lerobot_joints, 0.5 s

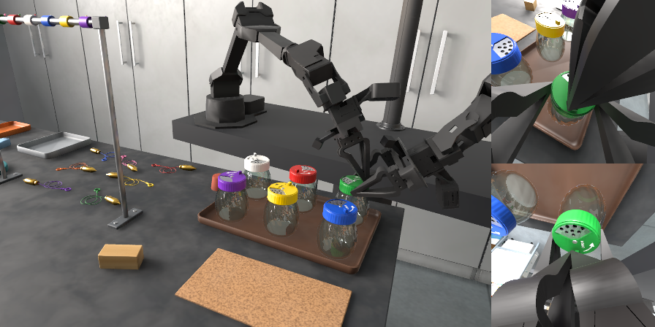R joints 56 45 57 21 49 -75, 372 102 103, 5 57 -82, -84 -42 -34, 0. L joints 42 17 122 110 21 53, 375 92 78, 30 -72 -62, -92 -39 1, 51. Camera 971 263 363, -75 -53 -39, -58 81 2
{"right_j1.pos": 56.5, "right_j2.pos": 44.7, "right_j3.pos": 57.0, "right_j4.pos": 21.4, "right_j5.pos": 48.9, "right_j6.pos": -75.2, "right_grip.pos": 0, "left_j1.pos": 42.4, "left_j2.pos": 16.9, "left_j3.pos": 121.6, "left_j4.pos": 109.9, "left_j5.pos": 20.5, "left_j6.pos": 53.1, "left_grip.pos": 77}

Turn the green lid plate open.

{"right_j1.pos": 56.7, "right_j2.pos": 44.2, "right_j3.pos": 57.1, "right_j4.pos": 20.7, "right_j5.pos": 49.5, "right_j6.pos": -74.4, "right_grip.pos": 0, "left_j1.pos": 42.6, "left_j2.pos": 17.0, "left_j3.pos": 121.7, "left_j4.pos": 111.8, "left_j5.pos": 20.5, "left_j6.pos": 51.5, "left_grip.pos": 100}
